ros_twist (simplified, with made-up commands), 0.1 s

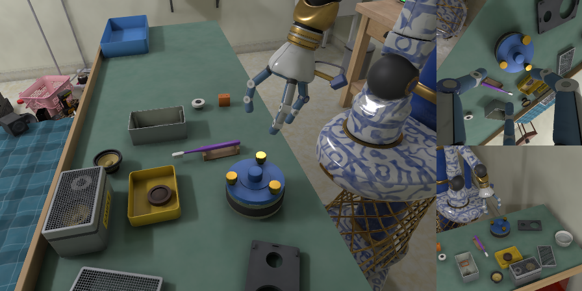R 424 44 1067, 36 5 -93, 93 9 36, 85, tips 0 -51 147, 43 25 147, -43 25 147. Base. Camera 684 469 1413, -24 -72 -65, -94 35 -4

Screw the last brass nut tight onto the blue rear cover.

twist: {linear: {x: -0.030, y: -0.005, z: 0.060}, angular: {x: 0.06, y: -0.63, z: 0.00}}
gripper: {position: 0.118}
thumb: {thumb_x: 0.000, thumb_y: -0.057, thumb_z: 0.000}
index: {index_x: 0.051, index_y: 0.030, index_z: 0.001}
middle: {middle_x: -0.050, middle_y: 0.028, middle_z: 0.000}
cmd_vel: {linear: {x: 0.000, y: 0.000}, angular: {z: 0.00}}
